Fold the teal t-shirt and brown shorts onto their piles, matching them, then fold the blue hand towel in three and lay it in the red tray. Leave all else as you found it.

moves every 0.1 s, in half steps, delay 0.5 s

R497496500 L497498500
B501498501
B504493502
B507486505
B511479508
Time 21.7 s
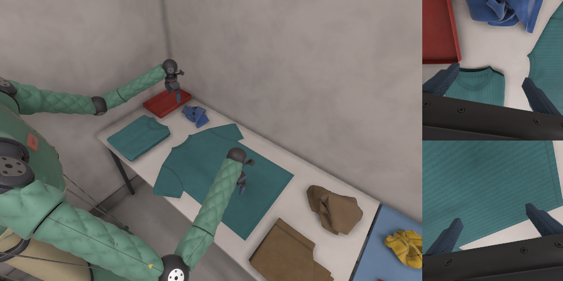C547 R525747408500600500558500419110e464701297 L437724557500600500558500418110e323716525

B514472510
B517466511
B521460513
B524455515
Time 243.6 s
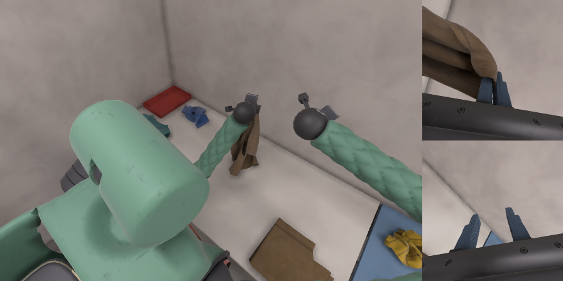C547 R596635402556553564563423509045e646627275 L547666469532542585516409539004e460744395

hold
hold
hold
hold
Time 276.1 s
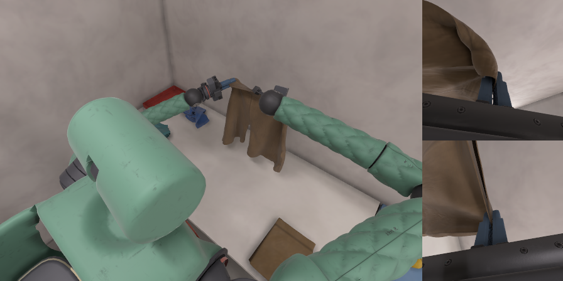C547 R572648452542550576524413544003e634623316 L527653495592476531479403490004e362700436

hold
hold
hold
hold
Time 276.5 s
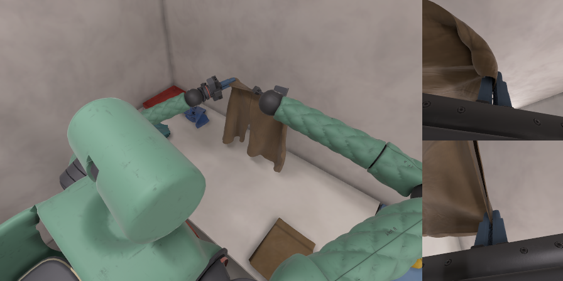C547 R572648452542550576524413544003e634623316 L526652495591475532478403490004e362700436

hold
hold
hold
hold
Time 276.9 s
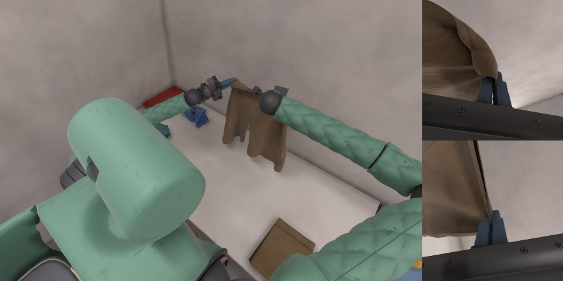C547 R572648452542550576524413544003e634623316 L526652495592476532478403490004e362700436

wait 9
R504496496 L499496499
R510492498 L503488500497496506500
R517486503500504500500 L510480504493490513500
R528482508500506500500 L520472508488486521500e528466538
R533482512500506500500 L526468514483482526500e538456547
R538484515501506499500 L529470516484482529500e548454552
R537488516501506499500 L529478516485482527500e555460550
R540490519500508500500 L530484518484480529500
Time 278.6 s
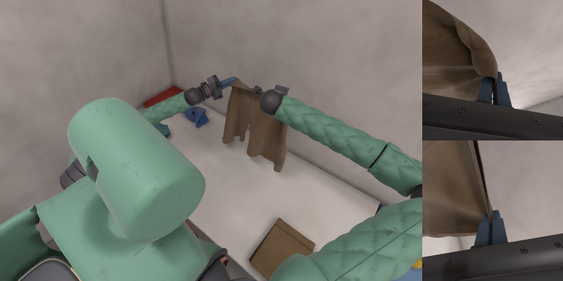C547 R574648453542550576524413544003e634623316 L527651496591479535481402491004e362699437

R540492519500508500500 L530488518484480529500
R541494518500506500500e493496513 L533494518482482527500
R543496519496506501500e495496511 L536500521481484529500
R549502525493506504500 L541506526479486527500
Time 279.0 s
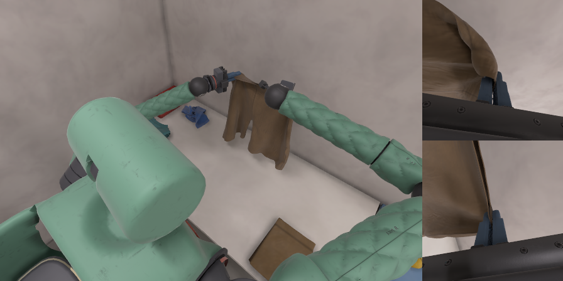C547 R580645456545550574526413543003e634622316 L533646500588500547500400501004e368692445

R553512529490506507500 L546512530478486526500
R559520532489506509500 L553518534478486526500e608476529
R557524530487504510500 L553522534478488526500e607472525
R547530523487504510500 L542528529476488527500e598476520
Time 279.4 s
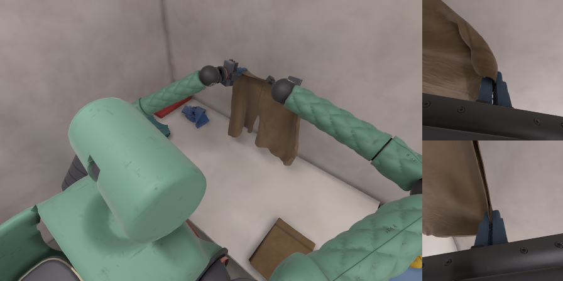C547 R589645462549551571529414542003e633621317 L540645505578524557519403515004e382686454

R534536514487506507500 L527534518478488526500e585482513
R514552500489506506500 L509548503482488519500e554500502
R495566485492506506500 L490564487487490513500e523516494
R481578473493506504500 L477578475492494509500e498532487
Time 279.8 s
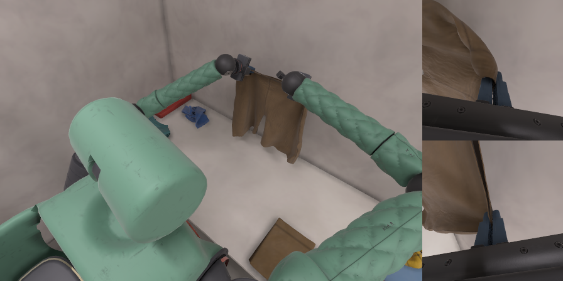C547 R601649469548559564536419547003e632621320 L551649513565548559535412533004e401680461

R475582465493506504500 L473582468494496506500e483538483
R470582457 L465582461496496504500e471540481
R464576451496502504500 L460578453e464538479
R458570443 L454568444497500503500e456534480
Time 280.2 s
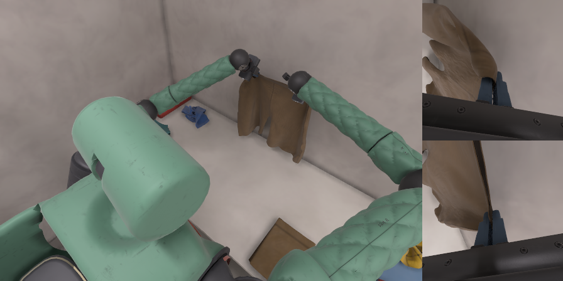C547 R607659472547567557542426553003e631624323 L556659516551567555545425549004e416676464

R454562439494500503500 L449560440497500503500e453530480
R451558436 L447554440497500503500e453526480
R449554434497502503500 L447554437497500503500e450522480
R449558434496502504500 L447556437497500503500
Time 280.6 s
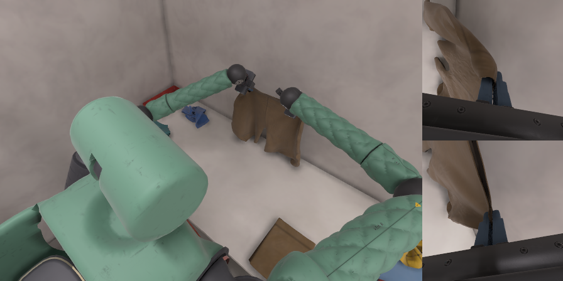C547 R601677465546570554546429554003e631632322 L550677509546571553546430554004e410683460

R451560436 L448558439497500503500
R452560437496500501500e497536494 L449560440496500504500
R452560437494500503500e496534496 L447560440
R452560437e494536497 L449558440497500503500
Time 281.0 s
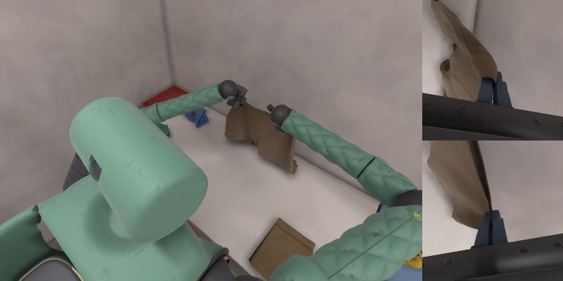C547 R590690453545573552547431555003e633639318 L540690497545573552548432555004e397689456

R451562439496500501500 L449560440497500503500
R452562437494500503500 L448562439496500504500e453508477
R452560437496502504500 L447560440e451504475
R451562436496502504500 L448560439497500503500e456506474
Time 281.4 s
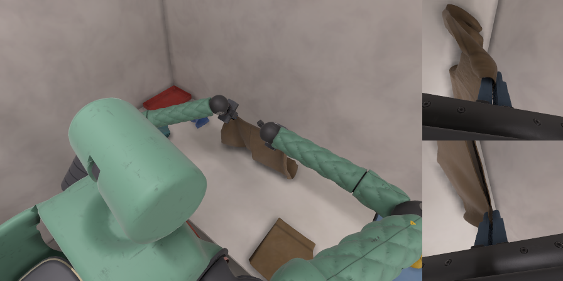C547 R579703440543575550549434557003e634647314 L529704484543575550549434557004e384692451

R452562437 L449558440496500504500e457506475
R452564437494500503500 L448562439496500504500e459506474
R452564437494500503500 L448564439496500504500e459506474
R451564439494500503500 L449562440494500503500e464504474
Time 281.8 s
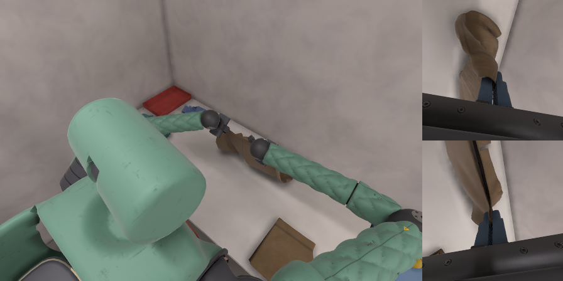C547 R569717428541577548550436559003e633655312 L518717472541577548551437559004e372694446

R452562440494500503500 L450560443496500504500e463502475
R452564437493502504500 L448562439496500504500e464502474
R452562437493502504500 L449562440496500504500e467504474
R451562436496500504500 L448562439496500504500e467502474
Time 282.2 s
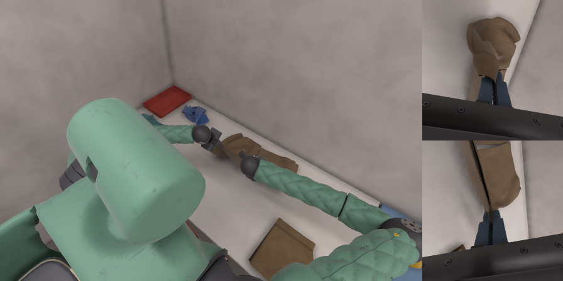C547 R558731415539579546552439560003e631664310 L507731460540580546552439560004e361694440

R451562436496500504500 L447558437496500504500e466500475
R451560436494500503500 L448556436496500504500e468500475
R451556436494500503500 L447556437496500504500e468498475
R449556434494500503500 L447556437496500504500e469496478
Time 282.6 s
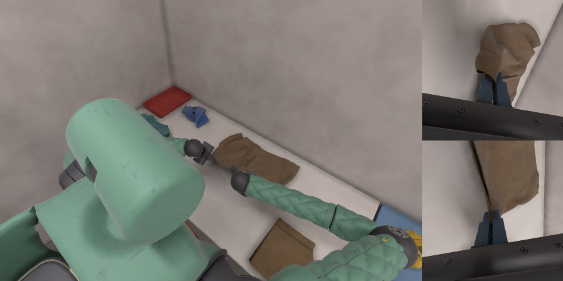C547 R548744403537582543554443562003e629674309 L497745447537582543553443562004e352694434

R448556433494502503500 L447556434494500503500e470498476
R448554433 L445552436
R451552436497500503500 L447548437499502501500
R461542445 L457538447e475508465
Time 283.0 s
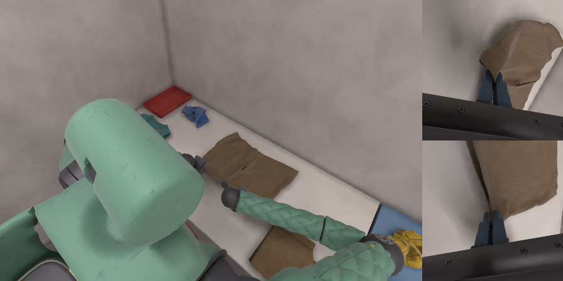C547 R537758391535584541555446564003e625685307 L486758435535584541555446564004e344694428

R474526461 L470524462499500501500e478514465
R487514476 L481514479e488512475
R496504490
hold
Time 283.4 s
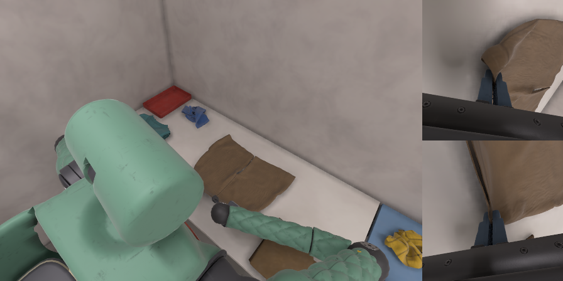C547 R525770378533586538556449565003e619696305 L475770422534586538556449566004e337693423

hold
hold
hold
R501496493499500499510 L497494494501500501510
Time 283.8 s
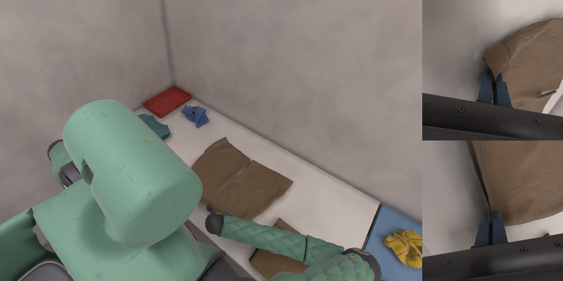C547 R520775371533586538556450565003e616703302 L469775416533587538556450566004e332695416

R500496492499500499521 L497494494501500501520e497510489
R498496493 L497494494500500500500e493512482
R497494494 L496494493e493508485
Le497506492
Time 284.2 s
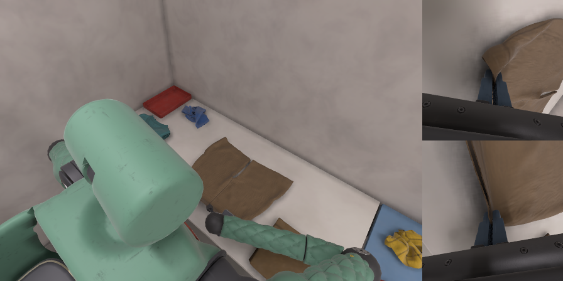C547 R520775372532587538557450566003e616703303 L469775416533587538556450566004e332695416

R499496496 L498496493
R491490489 L494488489e493504487
R484480479 L486480480
R481468473501502501500 L480468472501502501500
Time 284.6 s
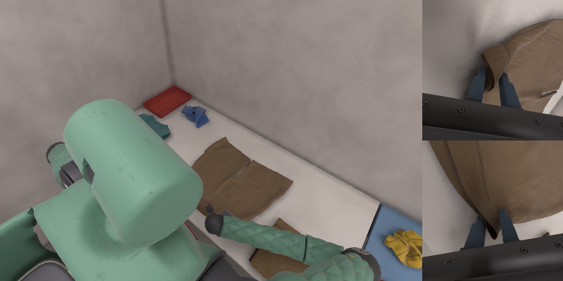C547 R520775371533587538556450566024e616703303 L469775415533587538556450566024e331697413

R480458475503506503500e496502504 L480456475503506503500
R486456486504516507500e497504500 L487454485504516507500
R491456497506524511500 L493456496506524511500
R496456501507526513500 L494454503506526514500
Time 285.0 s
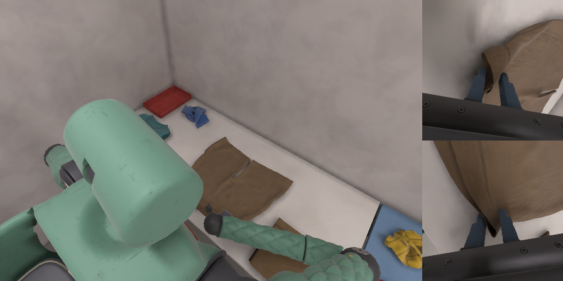C547 R519774369533587537556450566024e615703303 L468774414533587538556450566024e329697411

R494456503507526513500 L493454504506526514500
R493462504506522511500 L494462503506522511500
R496474501504514507500 L496474501504514507500
R497484500 L496486499
